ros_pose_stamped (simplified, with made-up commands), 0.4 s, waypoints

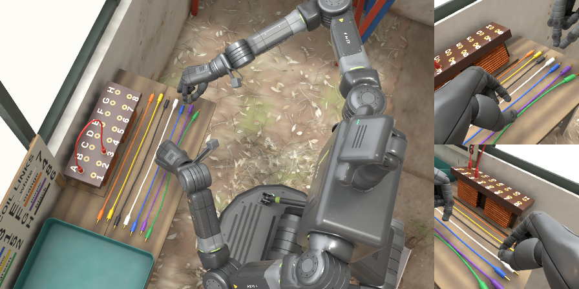R 496 -195 114, 9 43 -90, 92 31 24, 0, tips 15 40 124, 16 52 126, 6 43 74, -10 40 66, -21 39 59. L 472 -32 89, -4 -33 -94, -95 30 -6, 6, tips 15 -32 125, 15 -63 126, 6 -44 75, -10 -40 66, -21 -39 60. Base. Camera 341 439 1509, 1 -35 -94, -94 -32 10
right_pose: {position: {x: 0.4955, y: -0.1950, z: 0.1136}, orientation: {x: -0.549, y: -0.805, z: -0.208, w: 0.083}}
right_gripper: {position: 0.0000}
right_thumb: {thumb_x: 0.0150, thumb_y: 0.0401, thumb_z: 0.1244}
right_index: {index_x: 0.0165, index_y: 0.0521, index_z: 0.1257}
right_middle: {middle_x: 0.0064, middle_y: 0.0432, middle_z: 0.0743}
right_ring: {ring_x: -0.0103, ring_y: 0.0405, ring_z: 0.0656}
right_little: {little_x: -0.0215, little_y: 0.0392, little_z: 0.0593}
left_pose: {position: {x: 0.4722, y: -0.0317, z: 0.0886}, orientation: {x: 0.579, y: -0.798, z: 0.122, w: 0.114}}
left_gripper: {position: 0.0063}
left_thumb: {thumb_x: 0.0152, thumb_y: -0.0319, thumb_z: 0.1245}
left_index: {index_x: 0.0154, index_y: -0.0627, index_z: 0.1259}
left_middle: {middle_x: 0.0065, middle_y: -0.0437, middle_z: 0.0746}
left_ring: {ring_x: -0.0098, ring_y: -0.0403, ring_z: 0.0659}
left_little: {little_x: -0.0214, little_y: -0.0388, little_z: 0.0601}
base: {forward: 0.0000, left: 0.0000, turn_left: 0.000}

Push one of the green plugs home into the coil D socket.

right_pose: {position: {x: 0.4689, y: -0.2531, z: 0.0769}, orientation: {x: -0.635, y: -0.701, z: -0.245, w: 0.212}}
right_thumb: {thumb_x: 0.0150, thumb_y: 0.0460, thumb_z: 0.1233}
right_index: {index_x: 0.0170, index_y: 0.0474, index_z: 0.1243}
right_middle: {middle_x: 0.0064, middle_y: 0.0432, middle_z: 0.0690}
right_ring: {ring_x: -0.0102, ring_y: 0.0413, ring_z: 0.0617}
right_little: {little_x: -0.0211, little_y: 0.0402, little_z: 0.0554}
left_pose: {position: {x: 0.4592, y: -0.1505, z: 0.0719}, orientation: {x: 0.691, y: -0.698, z: 0.132, w: 0.136}}
left_gripper: {position: 0.0060}
left_thumb: {thumb_x: 0.0150, thumb_y: -0.0318, thumb_z: 0.1246}
left_index: {index_x: 0.0153, index_y: -0.0630, index_z: 0.1259}
left_ring: {ring_x: -0.0098, ring_y: -0.0403, ring_z: 0.0656}
left_little: {little_x: -0.0212, little_y: -0.0389, little_z: 0.0604}
base: {forward: 0.0000, left: -0.0001, turn_left: 0.000}
